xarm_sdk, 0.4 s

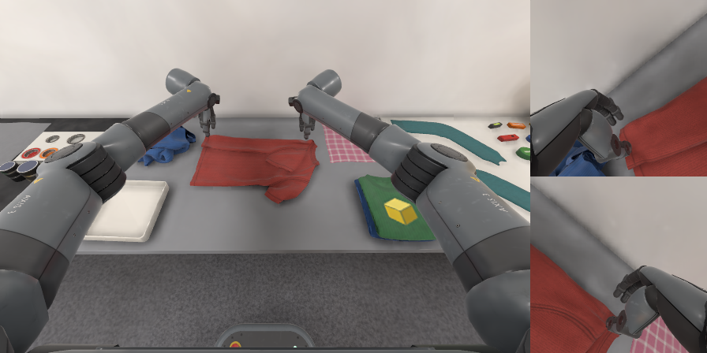R 766 -149 834, -16 -2 -99, 99 1 -16, 37, tips 17 20 124, 26 73 125, 6 73 125, -15 74 121. L 777 211 836, -15 0 -99, -99 1 15, 40, tips 17 -19 124, 26 -75 125, 6 -75 124, -15 -76 121. Base. Head 0 50. Camera 128 0 1333, 64 0 -77, 0 -100 0
right.set_servo_cartesian([766.3, -149.4, 834.2, -170.6, 0.8, 90.6])
right.set_gripper_position(325)
right.move_thumb(16.8, 20.1, 123.7)
right.move_index(25.9, 73.2, 124.8)
right.move_middle(5.6, 73.4, 124.8)
right.move_ring(-15.0, 73.5, 121.1)
left.set_servo_cartesian([777.1, 210.6, 836.2, 171.4, -0.2, -90.4])
left.set_gripper_position(356)
left.move_thumb(16.6, -18.5, 123.5)
left.move_index(26.1, -75.1, 124.5)
left.move_middle(5.6, -75.3, 124.5)
left.move_ring(-15.1, -75.5, 121.1)
base.move(0.0, 0.0, 0.0)
head.move(0.0, 50.0)

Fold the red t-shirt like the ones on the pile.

right.set_servo_cartesian([754.7, -147.0, 867.1, -176.8, 0.5, 90.5])
right.set_gripper_position(413)
right.move_thumb(16.7, 13.7, 123.7)
right.move_index(26.1, 79.4, 124.8)
right.move_middle(5.6, 79.6, 124.8)
right.move_ring(-15.2, 79.6, 121.2)
left.set_servo_cartesian([764.8, 211.7, 872.3, 177.1, -0.2, -90.4])
left.set_gripper_position(430)
left.move_thumb(16.6, -13.6, 123.5)
left.move_index(26.1, -79.1, 124.5)
left.move_middle(5.6, -79.3, 124.5)
left.move_ring(-15.1, -79.5, 121.1)
